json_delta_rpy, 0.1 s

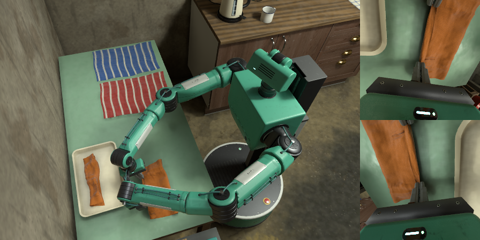R 678 75 835, -31 3 -95, 95 -3 -31, 2. L 682 216 835, -31 -4 -95, -95 2 31, 2. Base. Camera 721 729 2139, -20 -56 -80, -95 31 2

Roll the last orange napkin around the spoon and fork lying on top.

{"right": {"position": {"x": 1.5, "y": 0.0, "z": -3.2}, "rotation": {"roll": 0.1, "pitch": -1.4, "yaw": 0.0}, "grip": 0.00}, "left": {"position": {"x": 1.2, "y": -0.8, "z": -3.4}, "rotation": {"roll": 0.0, "pitch": -1.4, "yaw": 0.0}, "grip": 0.02}}
